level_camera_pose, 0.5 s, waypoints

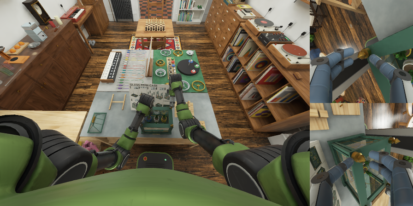R 138 755 424, -3 78 -62, -4 -62 -78, 30, tips 0 -24 146, 12 23 147, -12 23 146. L -100 753 268, -38 79 -48, 49 62 62, 30, tips 0 24 146, 12 -23 146, -12 -23 147. Base. Camera 986, 0 86 51, 100 0 0
R534689356497578438496438422030t500500500i500500500m500500500 L475688317462579452549562562030t500500500i500500500m500500500 B500500500

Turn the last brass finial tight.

R534690356497578438496438422016t500509500i500491500m500492500 L475689317462579452549562562015t500490500i500508501m500509500
